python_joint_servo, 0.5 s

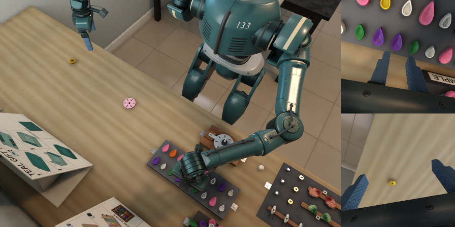R joints 121 90 -107 105 -86 103 -115, 360 -481 216, 1 0 -100, 76 65 1, 110. L joints 79 25 -80 61 79 -90 39, 590 181 79, 0 0 -100, -6 100 0, 28. Torso joints 370. Base. Camera 806 255 962, -40 -29 -87, -59 81 1
right.servo_j([2.111, 1.563, -1.863, 1.827, -1.509, 1.799, -2.005])
right.gripper.move(0.110)
left.servo_j([1.376, 0.433, -1.400, 1.071, 1.377, -1.562, 0.683])
left.gripper.move(0.028)
torso.move(0.370)
base.move(0.000, 0.000, 0.000)

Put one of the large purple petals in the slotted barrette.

left.servo_j([1.346, 0.427, -1.408, 1.071, 1.355, -1.527, 0.647])
